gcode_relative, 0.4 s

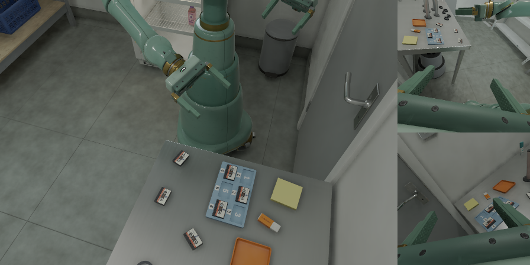R 490 -287 1038, 90 35 -27, 29 -93 -22, 110. L 317 61 1066, 24 -83 -51, -95 -30 4, 110. Camera 959 -561 1610, -54 27 -80, 46 89 -1

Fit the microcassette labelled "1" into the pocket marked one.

T1 G91 G1 X53.9 Y31.3 Z-21.2 A-1.3 B10.0 C-8.9 S110.0
